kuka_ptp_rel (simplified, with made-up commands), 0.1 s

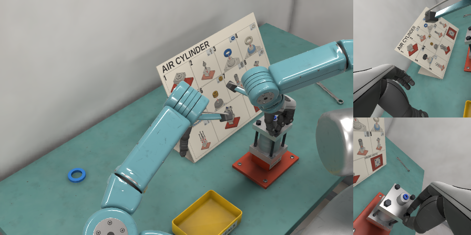R joints 149 3 -114 90 120 -108 156, 482 -80 169, 0 0 -100, 9 -100 0, 1, tips 15 34 124, 16 56 125, 6 44 70. L joints 128 52 -76 113 88 -87 47, 526 191 231, 0 0 -100, -96 28 0, 63, tips 15 -8 125, 21 -86 126, 4 -86 126. Torso joints 151. Base. Camera -159 618 1005, 64 -40 -66, -52 -85 0

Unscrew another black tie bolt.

R: PTP_REL {A1 0.50, A2 2.77, A3 2.07, A4 5.74, A5 -5.56, A6 2.79, A7 -7.13}
R: GRIP(0.0)
R: SET_index({index_x 0.0, index_y -1.0, index_z 0.0})
R: SET_middle({middle_x 0.0, middle_y 0.1, middle_z -1.6})
L: PTP_REL {A1 0.01, A2 -0.06, A3 -0.01, A4 -0.02, A5 -0.01, A6 -0.02, A7 0.03}
L: GRIP(63.5)
